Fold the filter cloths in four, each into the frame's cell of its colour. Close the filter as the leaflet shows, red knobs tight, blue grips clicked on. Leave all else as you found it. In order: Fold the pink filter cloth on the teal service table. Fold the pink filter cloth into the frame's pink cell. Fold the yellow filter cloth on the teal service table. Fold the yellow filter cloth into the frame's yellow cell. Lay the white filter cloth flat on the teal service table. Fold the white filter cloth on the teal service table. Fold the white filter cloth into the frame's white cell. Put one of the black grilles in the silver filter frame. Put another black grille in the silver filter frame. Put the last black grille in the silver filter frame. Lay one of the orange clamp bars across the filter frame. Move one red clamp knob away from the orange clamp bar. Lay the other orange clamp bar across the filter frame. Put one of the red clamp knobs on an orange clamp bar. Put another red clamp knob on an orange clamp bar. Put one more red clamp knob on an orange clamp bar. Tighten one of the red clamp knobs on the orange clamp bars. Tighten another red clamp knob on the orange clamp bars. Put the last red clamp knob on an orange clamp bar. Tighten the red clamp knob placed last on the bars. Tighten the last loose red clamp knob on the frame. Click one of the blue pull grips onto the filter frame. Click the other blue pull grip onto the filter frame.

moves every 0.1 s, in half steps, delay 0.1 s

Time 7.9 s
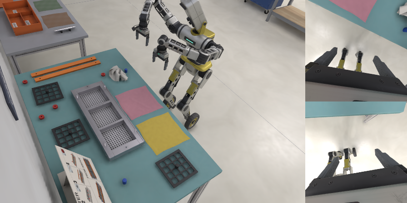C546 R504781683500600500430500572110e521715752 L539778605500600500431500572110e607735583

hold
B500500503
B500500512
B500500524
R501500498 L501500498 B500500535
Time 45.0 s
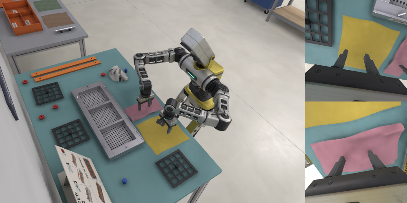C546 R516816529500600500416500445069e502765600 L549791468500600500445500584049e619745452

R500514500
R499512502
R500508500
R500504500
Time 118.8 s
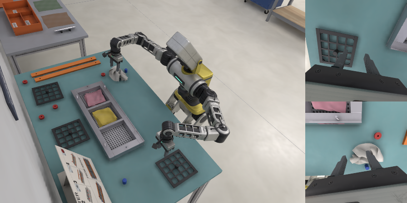C546 R456786600496600499432498573059e500754656 L543791428500600500445500584050e614749435

R492504564502526494500
R495502542502516497500
R497502519501508498500
hold
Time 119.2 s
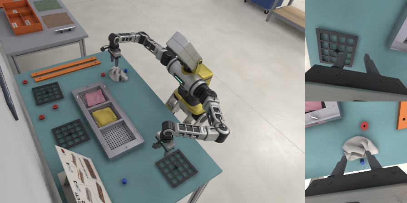C546 R455786612500600500445500584059e504756659 L543791428500600500445500584050e614749435

R499500502
hold
R500500500 E498500
E482500
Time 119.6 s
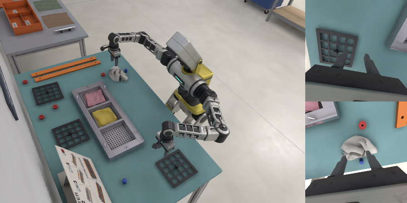C546 R454786612500600500446500584059e504756659 L543791428500600500445500584050e614749435

E452500
E418500
E393500
E386500
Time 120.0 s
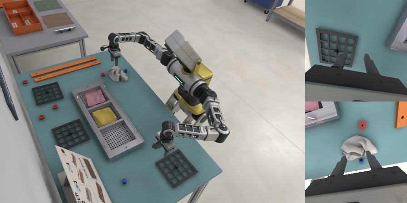C546 R454787612500600500446500584059e504756659 L543791428500600500445500584050e614749435

E398500
E428500
hold
hold
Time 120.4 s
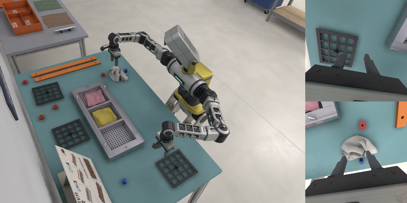C546 R454787612500600500446500584059e504756659 L543791428500600500445500584050e614749435

hold
hold
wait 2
R500500500500498500500
R502500498500490500500
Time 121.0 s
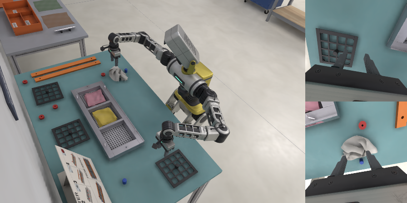C546 R454787612500600500445500584059e504756659 L543791428500600500445500584050e614749435

R504500496500482500497
R503500492500474500500
R503502492500468500500
R505504491500466500500
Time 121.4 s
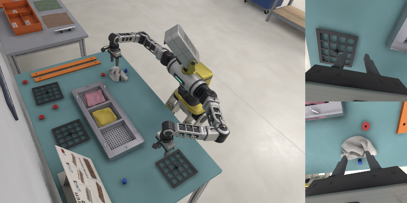C546 R455787611500600500431500572056e503756659 L543791428500600500445500584050e614749435

R505504489500466500497
R505504489500466500500
R503504490500466500500
R505506489500466500500
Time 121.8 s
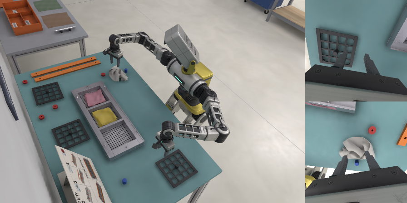C546 R456788609500600500415500552053e503756659 L543791428500600500445500584050e614749435

R505508489500464500496
R505508489500464500500
R505510489500466500500
R505510489500466500500
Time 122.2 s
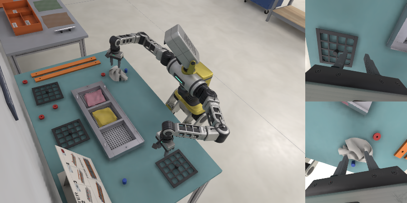C546 R457789606500600500404500528049e503756658 L543791428500600500445500584050e614749435

R505510489500466500496
R505512488500466500500
R505514488500466500500
R505514489500466500500
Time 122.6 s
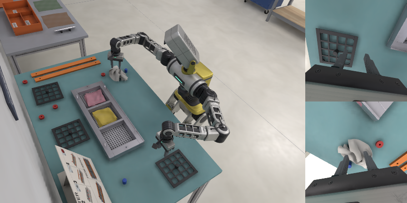C546 R458792604500600500400500502045e502756658 L543791428500600500445500584050e614749435

R505514489500466500496e500496498
R505516488500466500500e500496498
R505516488500466500500e500498496
R505520489500466500500
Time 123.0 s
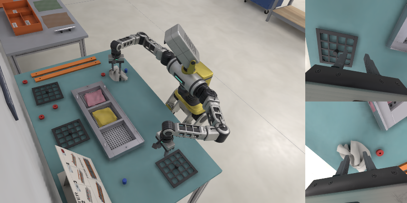C546 R460796601500600500403500476041e502756658 L543791428500600500445500584050e614748435

R505526489500466500496
R507542487500466500500
R507552487500466500500
R505544491500474500500
